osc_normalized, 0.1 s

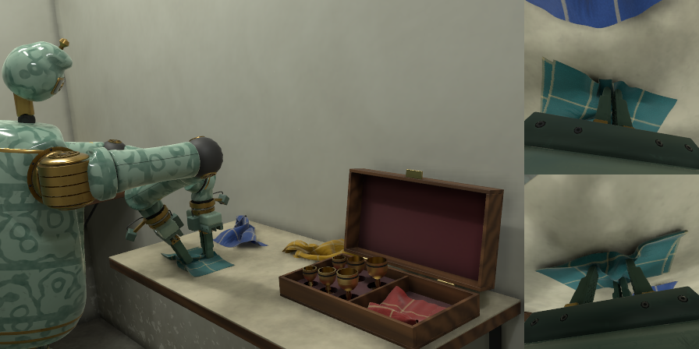R 455 7 23, 43 -9 -90, 19 98 0, 47. L 526 -1 14, 1 0 -100, 1 -100 0, 5. Base. Camera -330 -1466 586, 57 79 -21, 80 -60 -8

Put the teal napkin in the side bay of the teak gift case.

[0.005, -0.001, -0.010, 0.000, 0.000, 0.000, 0.15, 0.000, 0.000, 0.000, 0.000, 0.000, 0.000, 0.88, 0.000, 0.000, 0.000]
